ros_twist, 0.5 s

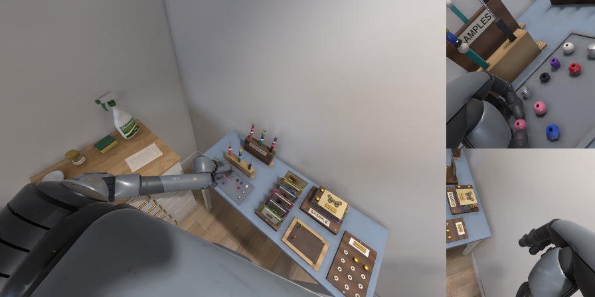R 253 -681 1361, -26 -12 -96, 93 24 -28, 96, tips 17 -13 122, 29 106 123, 6 107 125, -18 107 121. L 481 168 802, 1 1 -100, -85 53 0, 4, tips 18 -31 107, 25 -59 108, 6 -44 74, -13 -41 66. Base. Head 22 53. Camera 119 27 1559, 56 22 -80, 37 -93 0

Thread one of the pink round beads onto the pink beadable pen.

right_twist: {linear: {x: 0.000, y: 0.000, z: 0.000}, angular: {x: 0.00, y: 0.00, z: 0.00}}
right_gripper: {position: 0.096}
right_thumb: {thumb_x: 0.000, thumb_y: 0.000, thumb_z: 0.000}
right_index: {index_x: 0.000, index_y: 0.000, index_z: 0.000}
right_middle: {middle_x: 0.000, middle_y: 0.000, middle_z: 0.000}
right_ring: {ring_x: 0.000, ring_y: 0.000, ring_z: 0.000}
left_twist: {linear: {x: 0.007, y: -0.002, z: 0.111}, angular: {x: 0.00, y: 0.00, z: -0.23}}
left_gripper: {position: 0.000}
left_thumb: {thumb_x: 0.001, thumb_y: -0.005, thumb_z: -0.001}
left_index: {index_x: 0.000, index_y: 0.004, index_z: -0.001}
left_middle: {middle_x: 0.000, middle_y: 0.000, middle_z: -0.008}
left_ring: {ring_x: 0.000, ring_y: 0.000, ring_z: -0.008}
cmd_vel: {linear: {x: 0.000, y: 0.000}, angular: {z: 0.000}}
head: {pan: 0.00, tilt: 0.00}
